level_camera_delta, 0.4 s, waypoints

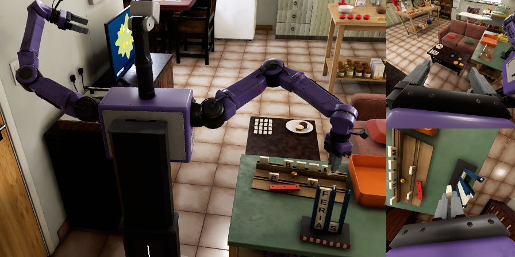R 492 863 1132, 0 100 0, 26 0 -96, 10. L -518 496 1768, 86 43 26, 23 13 -96, 94. Base. Camera 1148, -2 52 86, 100 3 0

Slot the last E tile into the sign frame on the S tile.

R513495429500565500490 L500500500 B500500500
